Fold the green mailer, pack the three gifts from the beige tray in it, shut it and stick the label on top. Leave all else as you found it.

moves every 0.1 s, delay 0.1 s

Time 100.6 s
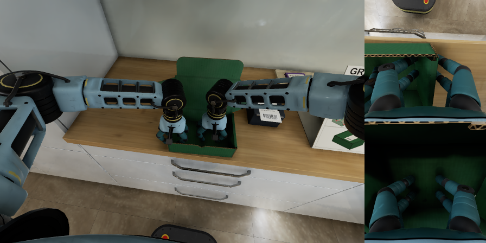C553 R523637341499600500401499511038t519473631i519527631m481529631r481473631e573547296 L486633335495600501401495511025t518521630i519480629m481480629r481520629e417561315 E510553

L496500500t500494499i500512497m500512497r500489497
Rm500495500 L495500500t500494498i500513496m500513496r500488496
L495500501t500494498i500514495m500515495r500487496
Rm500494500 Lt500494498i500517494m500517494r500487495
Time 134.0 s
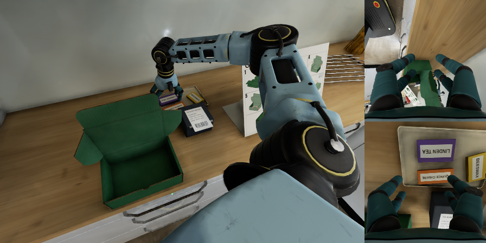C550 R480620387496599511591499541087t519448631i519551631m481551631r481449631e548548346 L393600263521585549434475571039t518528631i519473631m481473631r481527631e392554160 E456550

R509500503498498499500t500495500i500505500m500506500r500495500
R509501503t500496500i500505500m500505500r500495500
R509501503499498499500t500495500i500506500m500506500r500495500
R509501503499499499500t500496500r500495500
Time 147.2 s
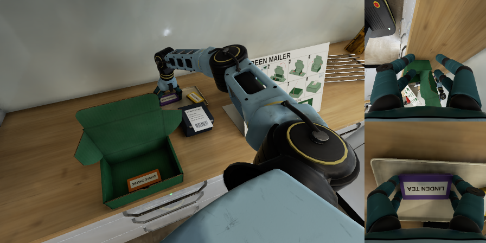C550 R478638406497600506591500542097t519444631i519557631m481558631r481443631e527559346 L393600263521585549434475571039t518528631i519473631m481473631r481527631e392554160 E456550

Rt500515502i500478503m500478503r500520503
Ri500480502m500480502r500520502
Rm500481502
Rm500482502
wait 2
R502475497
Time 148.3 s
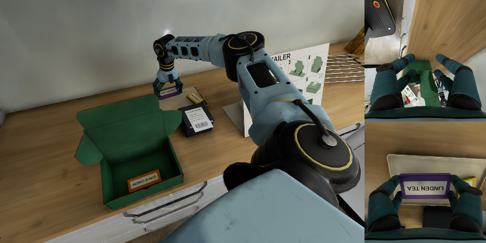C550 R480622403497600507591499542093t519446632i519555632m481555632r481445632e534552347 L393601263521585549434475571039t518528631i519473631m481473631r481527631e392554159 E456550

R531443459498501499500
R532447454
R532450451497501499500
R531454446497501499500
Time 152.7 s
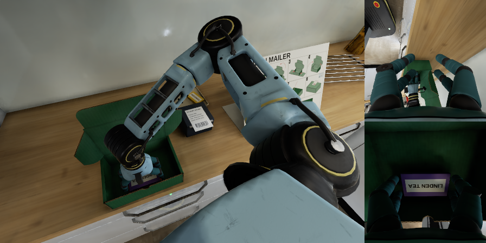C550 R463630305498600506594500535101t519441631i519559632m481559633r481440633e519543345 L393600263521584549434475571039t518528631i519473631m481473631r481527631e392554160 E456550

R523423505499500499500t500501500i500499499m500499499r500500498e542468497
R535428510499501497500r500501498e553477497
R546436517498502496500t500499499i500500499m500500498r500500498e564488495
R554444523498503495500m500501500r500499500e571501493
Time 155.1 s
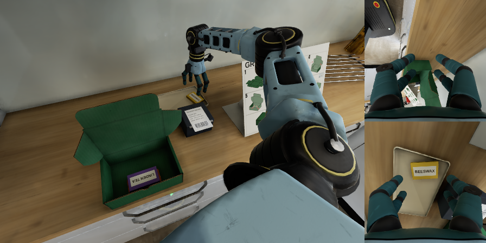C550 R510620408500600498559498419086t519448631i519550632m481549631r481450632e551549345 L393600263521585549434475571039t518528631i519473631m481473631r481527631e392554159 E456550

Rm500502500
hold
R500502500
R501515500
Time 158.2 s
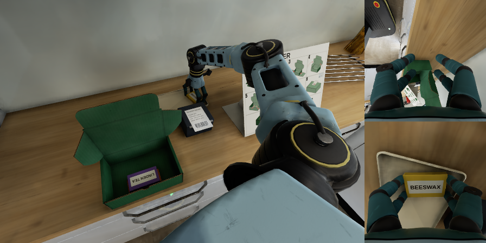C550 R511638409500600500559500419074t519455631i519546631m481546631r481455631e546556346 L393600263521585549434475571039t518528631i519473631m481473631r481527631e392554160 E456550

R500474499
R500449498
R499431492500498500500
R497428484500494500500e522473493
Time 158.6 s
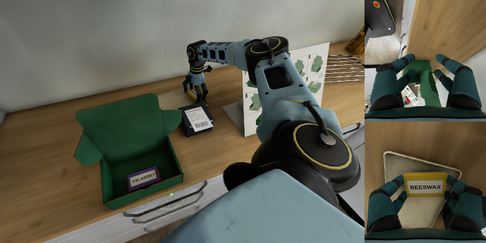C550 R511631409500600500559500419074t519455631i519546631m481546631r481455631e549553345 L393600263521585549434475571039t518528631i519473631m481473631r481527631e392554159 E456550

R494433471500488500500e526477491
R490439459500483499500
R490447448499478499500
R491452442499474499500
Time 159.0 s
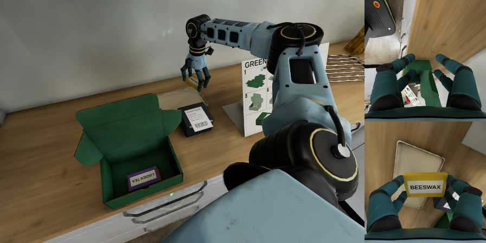C550 R509608401500600501568501427074t519455631i519546631m481546631r481455631e559545342 L393600263521585549434475571039t518528631i519473631m481473631r481527631e392554160 E456550

R494457437499471500500
R496461434499469500500
R499466431498468499500
R499471429498467499500
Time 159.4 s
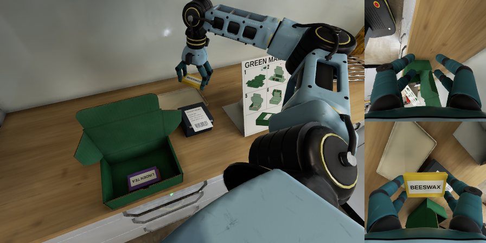C550 R506592380499600502588501453074t519455631i519546631m481546631r481455631e570545337 L393600263521585549434475571039t518528631i519473631m481473631r481527631e392554160 E456550

R497475428498467499500
R494480427498468499500
R490484426499471498500
R486490426499474497500
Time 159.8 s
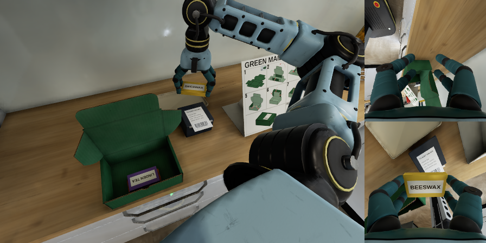C550 R504583356500600502599500490074t519455631i519546631m481546631r481455631e575547334 L393600263521585549434475571039t518528631i519473631m481473631r481527631e391554160 E456550

R480496427499477497500e483481509
R474502429499480497500e473473513
R468510434499483498500e462467515
R462518440500486499500
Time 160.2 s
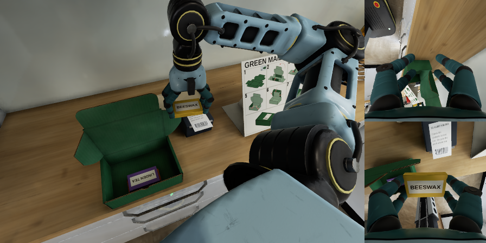C550 R498581331503600503598497518074t519455631i519546631m481546631r481455631e571542336 L392600263521585549434475571039t518528631i519473631m481473631r481527631e391554160 E456550

R456526449500490501500
R451534457500494503500
R449541466500496505500
R450547473
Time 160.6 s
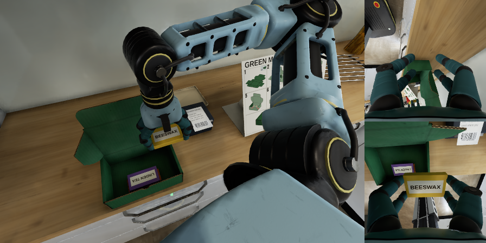C550 R483589314503600505595495531074t519455631i519546631m481546631r481455631e551531342 L393600263521585549434475571039t518528631i519473631m481473631r481527631e392554160 E456550

R458554480500499505500e440507504
R467562485499499504500e449516503
R478568491498499503500e460525503
R487568495496499501500e470531503
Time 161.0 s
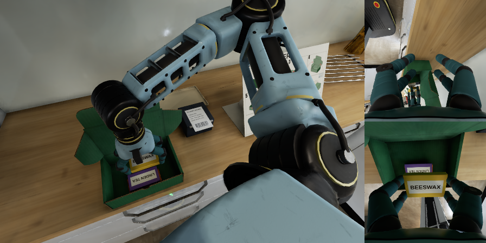C550 R467607306500600506594498533074t519455631i519546631m481546631r481455631e529532344 L393600263521585549434475571039t518528631i519473631m481473631r481527631e392554160 E456550

R495554498497500501500
R499536499
R501522499
R501516499
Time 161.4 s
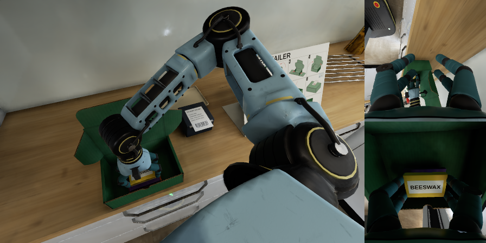C550 R464627305500600502594499533074t519455631i519546631m481546631r481455631e520540345 L393600263521585549434475571039t518528631i519473631m481473631r481527631e392554160 E456550

hold
R502505500
hold
hold
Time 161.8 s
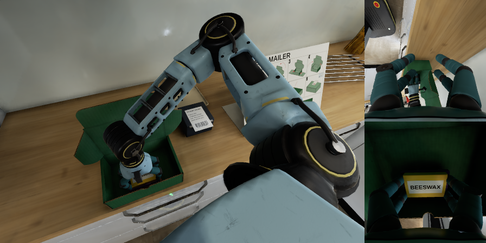C550 R464631305500600502594500533074t519455631i519546631m481546631r481455631e519543345 L393600263521584549434475571039t518528631i519473631m481473631r481527631e392554160 E456550

hold
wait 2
R501500501
hold
hold
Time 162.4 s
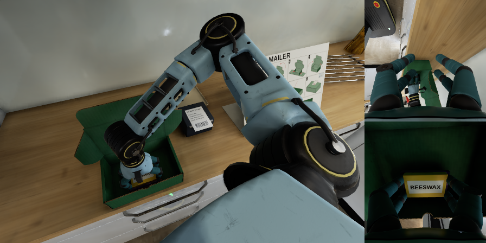C550 R464631305499600502594500533074t519455631i519546631m481546631r481455631e519543345 L393600263521584549434475571039t518528631i519473631m481473631r481527631e392554160 E456550

hold
Rt499510501i500485500m500485500r500514500
Rt500503500i500495500m500495500r500505500
Rt500499500i500501500m500501500r500499500
Rt500497500i500503500m500503500r500497500
Rt500495500i500505500m500505500r500495500
Rt500493500i500507500m500507500r500493500
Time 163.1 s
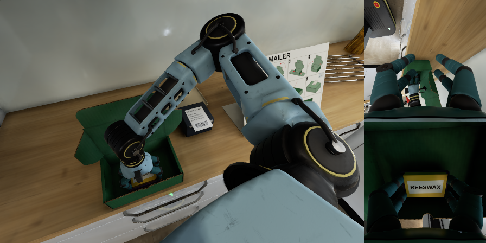C550 R464631305499600502594500533079t519452631i519548631m481548631r481453631e519543345 L393600263521584549434475571039t518528631i519473631m481473631r481527631e392554160 E456550

Rt500495500i500505500m500504500
Rt500498500i500502500
R502496499t500501500m500499500r500501500
R502473499501500501500t500506501i500493501m500493501r500508501
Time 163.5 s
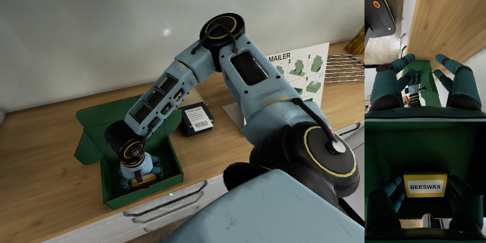C550 R464631305499600502594500533090t519447631i519553631m481553631r481447631e519543345 L393600263521584549434475571039t518528631i519473631m481473631r481527631e392554160 E456550

R503448499502500501500t500504500i500496500m500496500r500504500
R507433500503499501500m500497500e522467497
R513433501t500503500i500496500m500496500r500504500e527469496
R523438506501498499500i500497500m500497500r500503500e537475496
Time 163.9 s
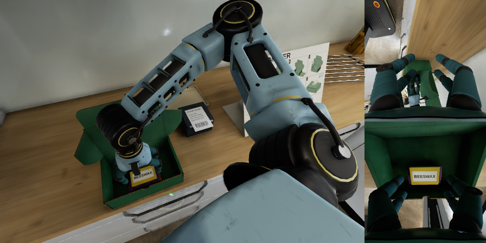C550 R465614305498600505594501534081t519451631i519549632m481549631r481452632e524536345 L393600263521584549434475571039t518528631i519473631m481473631r481527631e392554160 E456550

R532444511500499498500t500504500i500496500m500496500r500504500
R543449517499499496500t500508500i500490500m500489500r500510500
R551453522499500495500t500504500i500497500m500496500r500503500
R553458529498500495500t500504500i500497500m500496500r500503500
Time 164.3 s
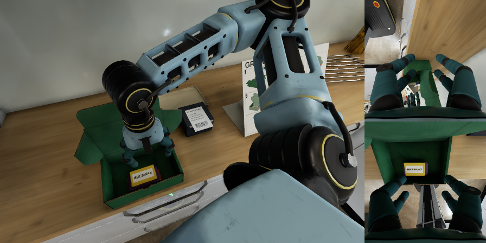C550 R476595309499600505594499535068t519458631i519542632m481542632r481458632e540530343 L393600263521584549434475571039t518528631i519473631m481473631r481527631e392554160 E456550

R552464536498500496500t500503499i500497499m500497499r500503499
R547472546t500508499i500490499m500490499r500511499
R543480555499500498500t500505500i500496500m500496500r500504500
R535488564500500500500t500501500i500499500m500499500r500501500
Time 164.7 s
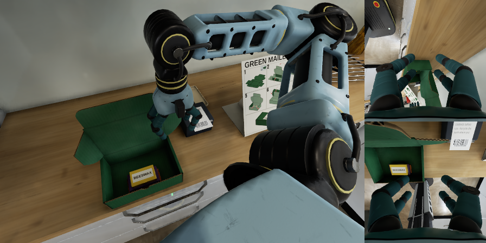C550 R493583323501600503594498535057t519464630i519537631m481536631r481464631e563537339 L392600263521584549434475571039t518528631i519473631m481473631r481527631e392554160 E456550

R528495571500500501500t500505500i500494499m500494499r500506499
R517504575502500501500t500504500i500496500m500497500r500504500
R506511576503501501500i500494499m500494499r500506499
R493518575505502502500t500503500i500496500m500497500r500503500e488495507
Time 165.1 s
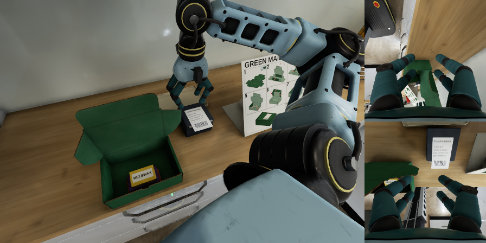C550 R501582347499600501594500535048t519468631i519532631m481532631r481468631e574546335 L392600263521584549434475571039t518528631i519473631m481473631r481527631e391554160 E456550

R482524572506502502500t500504500i500494500m500494500r500506500e477490513
R471530567508502502500t500504500i500496500m500496500r500504500e469487516
R463535560509502502500i500496500m500496500r500504500e461488518
R455541548510502503500t500507499i500489498m500489498r500511498
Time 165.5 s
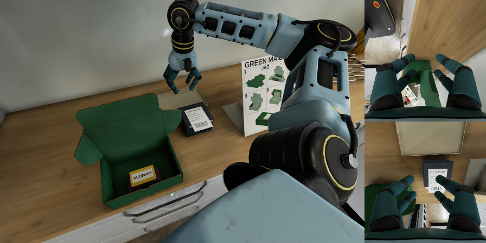C550 R494591372498600506595500533039t519472631i519527631m481527631r481473631e567543338 L392600263521585549434475571039t518528631i519473631m481473631r481527631e392554160 E456550

R450546536511502503500t500504500i500496500m500496500r500504500
R445552521512502503500t500504501i500496501m500497501r500503501
R444555508513503502500t500500501i500500501m500500501r500500501
R448561498513503501500t500505499i500492498m500492498r500508498
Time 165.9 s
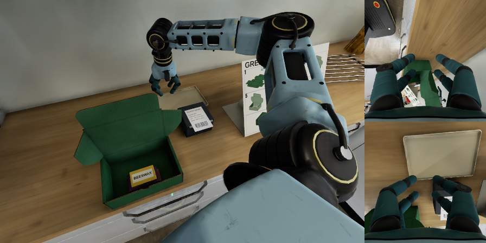C550 R476607384496598517595498530029t519477631i519522631m481522631r481478631e551541344 L393600263521585549434475571039t518528631i519473631m481473631r481527631e392554160 E456550

R455562493513502501500t500502499i500497499m500498499r500503499e450513505
R471545493510501501500t500507498i500491497m500491497r500509497e465510502
R486523495t500501500i500499500m500499500r500501500e481507501
Rt500505499i500492498m500492498r500508498
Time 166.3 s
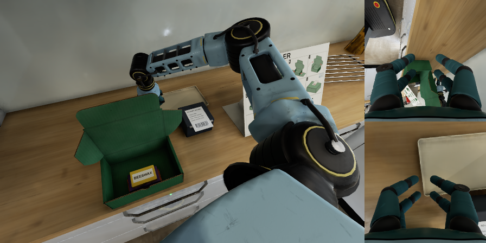C550 R462625383497596530596494527018t519481630i519516629m481516629r481484629e534545347 L393600263521585549434475571039t518528631i519473631m481473631r481527631e392554160 E456550

Rt500499501i500501501m500501501r500499501
Rt500505499i500494499m500494499r500506499
Rt500498501i500506502m500506502r500493502
R500507499501500500500i500506502m500506502r500494502
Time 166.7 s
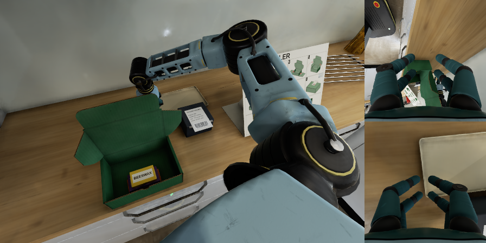C550 R461626383497595531596495527012t519484630i519512629m481512629r481488629e533546347 L393601263521585549434475571039t518528631i519473631m481473631r481527631e392554160 E456550

R501519499
R502525499
R502522500501500500500
R501516499
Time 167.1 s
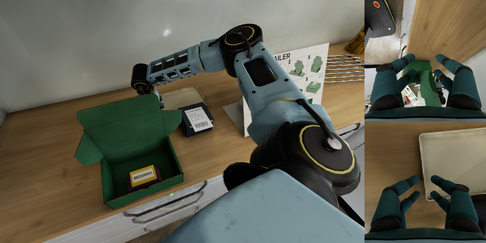C550 R462632383497595532596494527021t519481631i519519631m481519631r481482631e532548347 L393601263521585549434475571039t518528631i519473631m481473631r481527631e392554160 E456550

R501513499
R501509499
R501505500
hold
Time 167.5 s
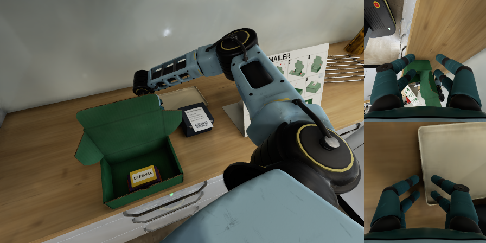C550 R462637383497595532596494527022t519481631i519519631m481519631r481481631e530551347 L393601263521585549434475571039t518528631i519473631m481473631r481527631e392554160 E456550

hold
hold
Rt500504500i500495500m500496500r500505500
hold
Rt500504500r500505500
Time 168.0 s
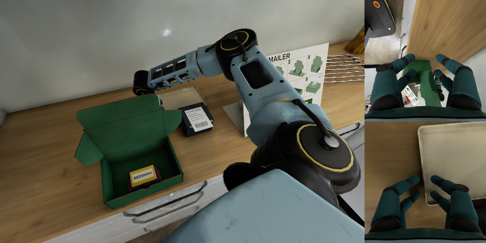C550 R462637383497595532596494527018t519483631i519517631m481518631r481483631e530551347 L393601263521584549434475571039t518528631i519473631m481473631r481527631e392554160 E456550

Rt500504500i500495500m500496500r500505500
Rt500504500i500495500m500496500r500505500
Rt500504500i500495500m500496500r500505500
Rt500504500i500495500m500495500r500505500
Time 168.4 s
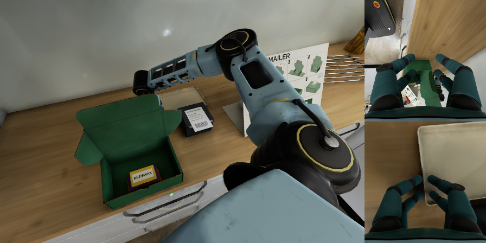C550 R462637383497595532596494527007t519488631i519511631m481516631r481489631e530551347 L393601263521584549434475571039t518528631i519473631m481473631r481527631e392554160 E456550

Rt500504500i500495500r500505500
Rt500504500i500495500m500495500r500505500
Rt500504500i500496500m500501500r500500499
Rt500501500i500499500m500499500r500502499
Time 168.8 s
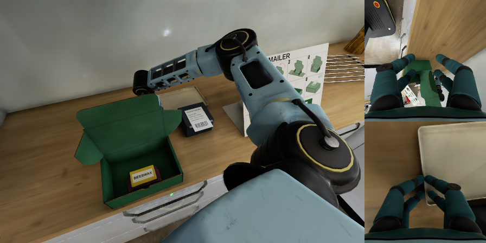C550 R462637383497595532596494527000t519492631i519507631m481513631r481492632e530551347 L393601263521584549434475571039t518528631i519473631m481473631r481527631e392554160 E456550

Rt500505497i500490495m500489496r500511495
Rt500502499i500495498m500495499r500506498
Rt500504498i500492496m500492497r500509496
Rt500501499i500496498m500498499r500504498
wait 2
R504500502
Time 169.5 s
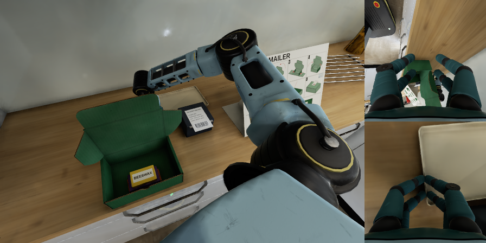C550 R462637383497595532596494527000t519492630i519505631m481510630r481494630e530551347 L393601263521584549434475571039t518528631i519473631m481473631r481527631e392554160 E456550

R508500505
R513500511
R519500516501500499500
R525500521
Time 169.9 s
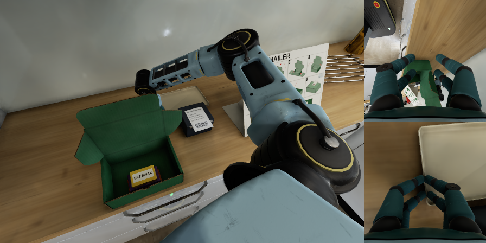C550 R464637384497595532596494527000t519492630i519505631m481510630r481494630e532551347 L393601263521584549434475571039t518528631i519473631m481473631r481527631e392554160 E456550

R530500525
R534499529
R536499531502500499500
R536499532
